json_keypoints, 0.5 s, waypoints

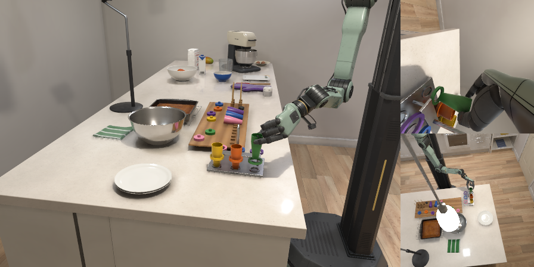R 470 495 144, 86 -6 -50, 6 100 0, 22, tips 20 27 148, 20 82 150, 8 54 75, -13 52 68. Base. Camera 496 1556 588, 16 -91 -38, -98 -17 0
{"arm": {"points": [366.0, 501.8, 203.7, 468.3, 474.1, 143.6, 470.9, 515.7, 143.4], "thumb": [19.9, 27.2, 148.1], "index": [20.0, 81.7, 149.8], "middle": [8.5, 54.3, 75.4], "ring": [-13.5, 52.1, 67.7]}, "base": [0.0, 0.0, 0.000]}

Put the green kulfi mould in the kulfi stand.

{"arm": {"points": [366.0, 503.6, 160.3, 468.4, 483.8, 99.5, 470.1, 509.9, 99.5], "thumb": [20.4, 38.6, 145.7], "index": [22.0, 70.1, 147.4], "middle": [8.5, 54.0, 75.6]}, "base": [0.1, 0.0, -0.001]}
